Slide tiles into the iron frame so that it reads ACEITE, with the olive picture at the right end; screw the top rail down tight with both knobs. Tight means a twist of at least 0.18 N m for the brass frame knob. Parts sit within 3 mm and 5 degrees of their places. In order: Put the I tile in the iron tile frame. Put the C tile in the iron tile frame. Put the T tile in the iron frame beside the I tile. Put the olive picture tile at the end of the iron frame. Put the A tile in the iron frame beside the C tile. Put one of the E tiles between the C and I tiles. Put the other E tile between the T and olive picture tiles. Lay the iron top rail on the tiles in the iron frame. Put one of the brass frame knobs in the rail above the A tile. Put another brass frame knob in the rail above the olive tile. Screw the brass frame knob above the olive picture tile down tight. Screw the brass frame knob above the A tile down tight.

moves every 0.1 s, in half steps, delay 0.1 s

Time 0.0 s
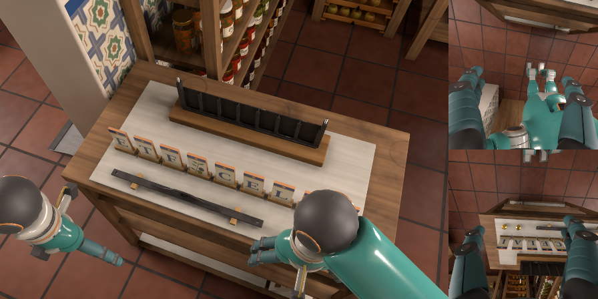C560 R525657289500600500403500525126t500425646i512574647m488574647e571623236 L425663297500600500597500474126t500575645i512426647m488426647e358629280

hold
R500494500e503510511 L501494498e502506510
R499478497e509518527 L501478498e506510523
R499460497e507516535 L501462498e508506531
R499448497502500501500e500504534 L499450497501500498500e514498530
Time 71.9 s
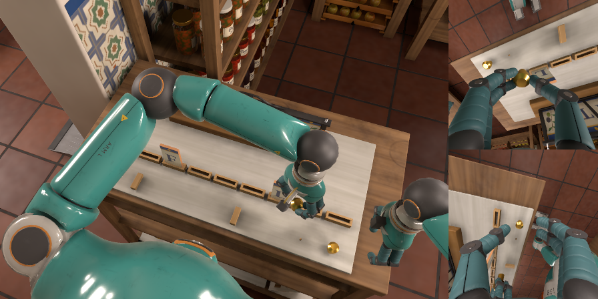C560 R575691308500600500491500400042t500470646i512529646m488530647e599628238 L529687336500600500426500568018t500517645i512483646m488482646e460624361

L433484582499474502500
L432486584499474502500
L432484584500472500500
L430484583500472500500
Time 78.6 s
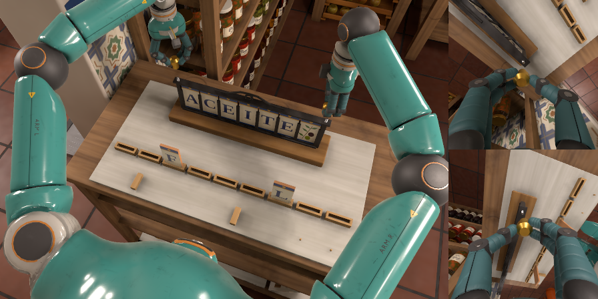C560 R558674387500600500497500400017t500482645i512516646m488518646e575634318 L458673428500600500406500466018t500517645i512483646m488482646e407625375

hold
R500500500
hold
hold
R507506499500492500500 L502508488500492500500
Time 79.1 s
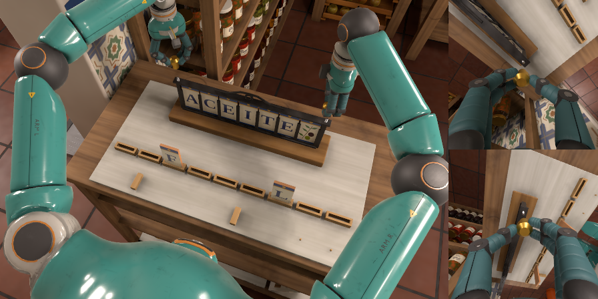C560 R558675388500600500497500400017t500482645i512516646m488518646e575634318 L458673428500600500406500466018t500517645i512483646m488482646e407625376

R513516500500482500500e507500495 L505516478500486500500
R511522501500478500500 L504522484500482500500
R504522500500478500500 L501522494500482500500
R502520501500486500500 L500520500
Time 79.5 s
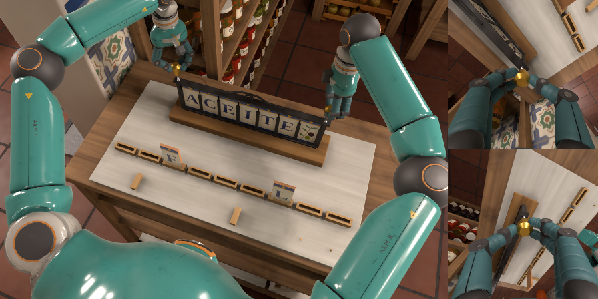C560 R560679388500600500511500401017t500482645i512516646m488518646e577635317 L459678425500600500411500455018t500517645i512483646m488482646e404626376

R500518500 L500518500
R498514499 L500514500
R500510500 L500510500
hold
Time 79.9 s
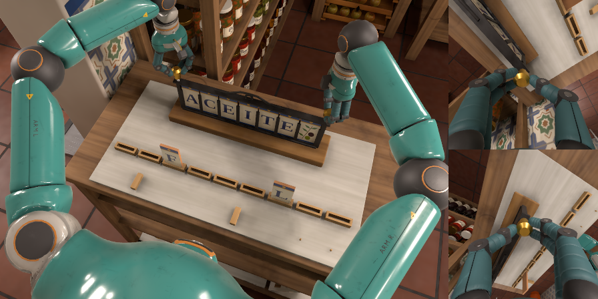C560 R560682388500600500514500401017t500482645i512516646m488518646e577637317 L459681425500600500411500454018t500517645i512483646m488482646e404627376

hold
hold
R500506500 L501504498
R500510500 L499510497
R500510500 L498510499
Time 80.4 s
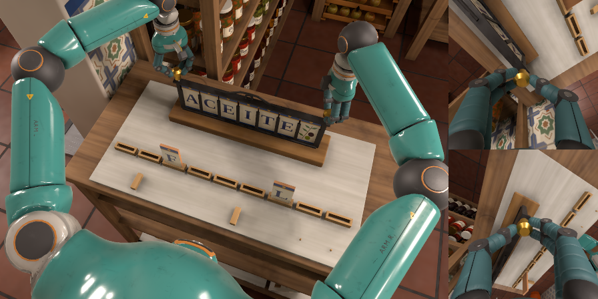C560 R560683388500600500513500401017t500482645i512516646m488518646e578638317 L459682425500600500411500454018t500517645i512483646m488482646e403628376

R500506500500502500500 L497506501500502500500
R500506500500516500500 L498504499500514500500
R502506501500534500500 L498504499500534500500e499496502
R502504501500566500500 L497504501497566501500
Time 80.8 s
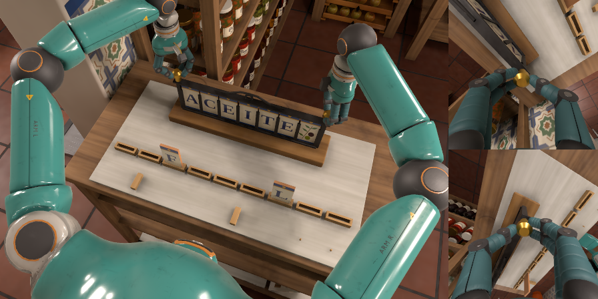C560 R560684388500600500505500400017t500482645i512516646m488517646e578638317 L459683425500600501408500461018t500517645i512483646m488482646e403628376

R503504499500594500500e503496495 L497504501499596502500
R501506498500608500500 L497504501499610502500
R501506498500612500500 L499504502499612502500
R501504498500612500500 L499504502499612502500
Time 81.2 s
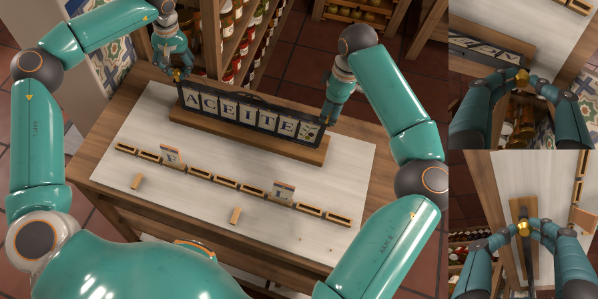C560 R561684388500600500441500419017t500482645i512516646m488517646e578637317 L459683425500600500404500528018t500517645i512484646m488482646e403629376

R501504498500612500500e504496497 L499504502499614502500
R501506498500610500500 L499504502501614503500
R499504497498610499500 L499504502502612501500
R499504497498612499500e499492497 L499504502500612500500
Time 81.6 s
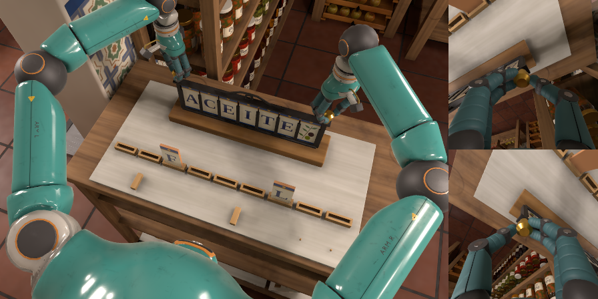C560 R561684387500600500403500478017t500482645i512516646m488517646e578637316 L459683425500600500447500585018t500518645i512484646m488482646e403631377

R499504497500612500500 L499504502499612502500
R498506499500610500500 L500504500501614503500
R498504499500610500500e500496500 L500504500502614501500
R498504499500610500500 L502504501500612500500
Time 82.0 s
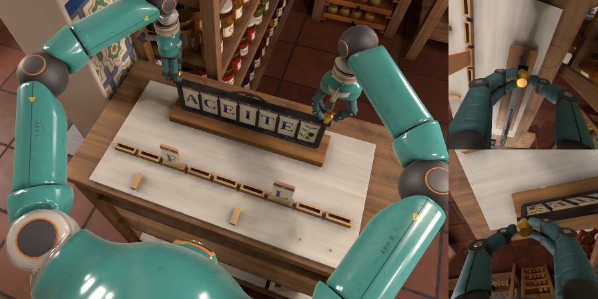C560 R560684387500600500417500556017t500482645i512516646m488517646e579636316 L459683426500600500527500596018t500518645i512484646m488483646e403633377

R498504499499610502500 L502504501499612502500e503500499
R497504501499610502500 L500504500502612501500
R497504501499610502500e497492501 L501504498500612500500
R497504501500612500500 L501504498500612500500
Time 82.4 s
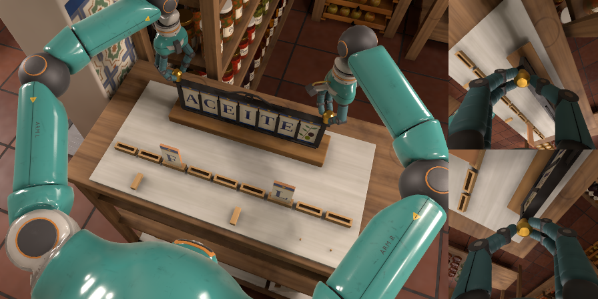C560 R560684387500600501494499600017t500482645i512516646m488517646e578634315 L460683426500600500593499536018t500518645i512484646m488483646e404634378

R497504501498610499500 L501504498500612500500
R499504502499610502500e497494501 L501504498500612500500
R499504502499610502500 L501504498500612500500
R499504502500610500500 L499504497500612500500
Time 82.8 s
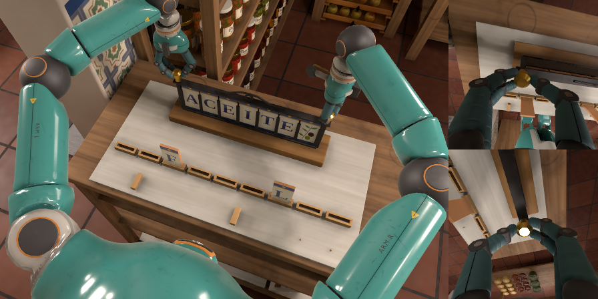C560 R560684387500600500561500579017t500482645i512516646m488517646e578633315 L460683425500600500594500465018t500518645i512484646m488483646e404635378

R499504502500612500500e497494501 L499504497500614500500
R501504503500612500500 L499504497500614500500
R501504503499610502500e496492498 L499504497500612500500
R501504503499610502500 L499504497500612500500
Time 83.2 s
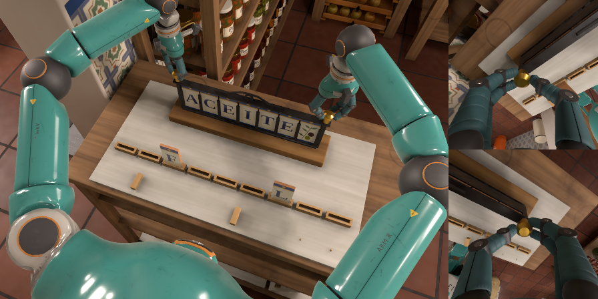C560 R560684388500600500600500499017t500482645i512516646m488517646e577631316 L460683425501600500528500404018t500518645i512484646m488483646e403637378

R501504503500610500500 L497504496499612502500
R502504501500610500500e498492499 L496504498499612502500
R502504501502604501500 L498504499500604500500e499502502
R502504501500566500500 L498504499500566500500
